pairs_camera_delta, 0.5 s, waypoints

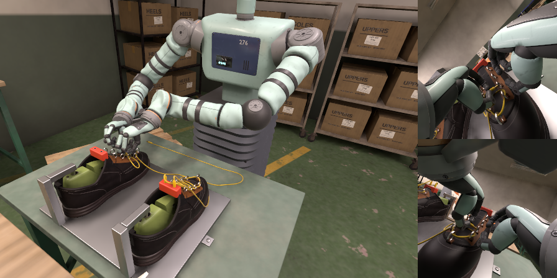R -279 31 701, 16 93 -32, -32 -26 -91, 5, tips 15 26 91, 15 52 91, 5 36 62. L -246 49 682, -30 94 13, 41 1 91, 0, tips 15 -32 90, 16 -44 91, 6 -38 53. Base. Camera 491, 6 -86 -50

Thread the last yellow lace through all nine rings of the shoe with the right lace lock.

R: position x=+2 y=+10 z=-4 rotation rx=-0.8 ry=+0.2 rz=+0.5 grip=-1 thumb thumb_x=+0 thumb_y=+1 thumb_z=+0 index index_x=+0 index_y=-2 index_z=+0 middle middle_x=+0 middle_y=+0 middle_z=+0 | L: position x=-13 y=-3 z=+7 rotation rx=+0.0 ry=-0.3 rz=+0.2 grip=+1 thumb thumb_x=+2 thumb_y=-12 thumb_z=-7 index index_x=+2 index_y=+11 index_z=-7 middle middle_x=+0 middle_y=+0 middle_z=+1 | base forward=+0 left=+0 turn_left=+0.0
